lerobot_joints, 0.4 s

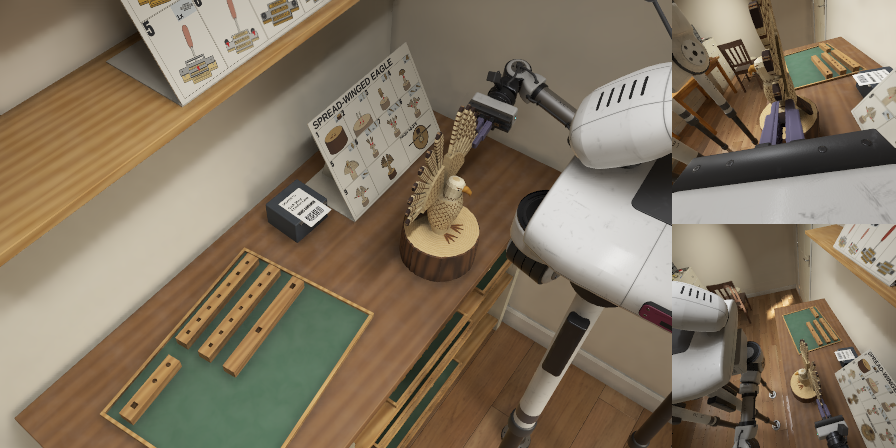R joints 104 82 -82 94 -19 105 96, 520 -245 1107, -3 97 -22, 100 3 -1, 6. Torso joints 676. Base. Camera 87 864 2209, 38 -50 -78, -80 -60 -1
{"j1.pos": 104.5, "j2.pos": 81.9, "j3.pos": -82.2, "j4.pos": 93.8, "j5.pos": -19.0, "j6.pos": 105.1, "j7.pos": 95.8, "grip.pos": 5, "t1.pos": 676.0, "forward.pos": 0.0, "left.pos": 0.0, "turn_left.pos": 0.0}

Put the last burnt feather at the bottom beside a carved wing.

{"j1.pos": 104.8, "j2.pos": 81.7, "j3.pos": -82.3, "j4.pos": 94.9, "j5.pos": -19.1, "j6.pos": 104.2, "j7.pos": 96.0, "grip.pos": 0, "t1.pos": 676.0, "forward.pos": 0.0, "left.pos": 0.2, "turn_left.pos": 0.0}
